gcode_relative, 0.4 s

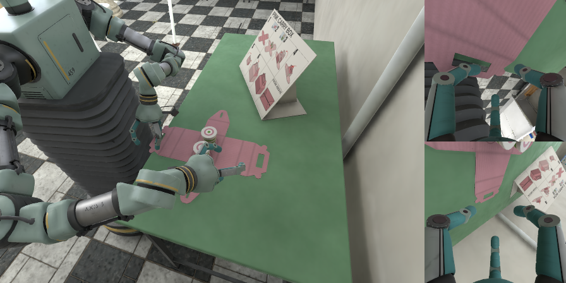R 625 -275 941, 50 66 -56, 34 45 83, 76, tips 0 -46 146, 40 22 146, -40 23 146. L 330 -117 828, -8 -41 -91, 75 -63 22, 72, tips 0 47 147, 36 -17 145, -40 -23 147. Base. Camera 657 -609 1438, -12 64 -76, 99 12 -6

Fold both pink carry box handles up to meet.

T1 G91 G1 X0.0 Y0.0 Z0.0 A0.0 B0.0 C0.0 S76.0
T2 G91 G1 X-17.9 Y4.0 Z-0.6 A0.0 B0.0 C0.0 S82.0
T2 M100 (index) 2.3 -3.7 0.5
